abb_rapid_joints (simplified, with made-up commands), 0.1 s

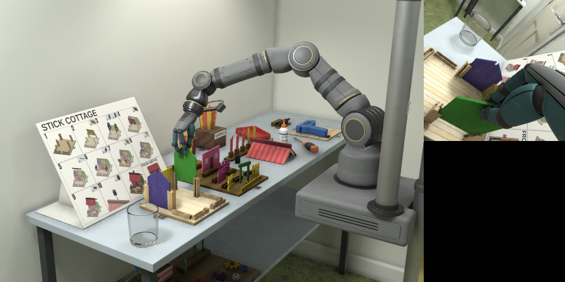R joints 13 45 37 75 13 55 -74, 537 200 143, -5 2 -100, 16 99 1, 1, tips 12 31 105, 18 43 106, 3 47 106. Torso joints 516. Base. Camera -380 1413 653, 53 -79 -30, -83 -56 0
MoveAbsJ [13.0,45.3,36.9,74.8,13.0,54.6,-74.1], v10, fine, tool0;
g_MoveTo 0.8;
Set_thumb [12.5,31.4,104.8];
Set_index [17.8,43.1,105.7];
Set_middle [3.2,46.6,105.6];
Set_torso [515.5];
Set_base [0.0,0.0,0.0];

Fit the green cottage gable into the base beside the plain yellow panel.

MoveAbsJ [13.0,47.7,36.6,76.2,12.7,51.4,-75.8], v150, fine, tool0;
g_MoveTo 0.0;
Set_thumb [13.6,37.9,102.4];
Set_index [17.8,42.5,104.9];
Set_middle [3.4,45.8,104.7];
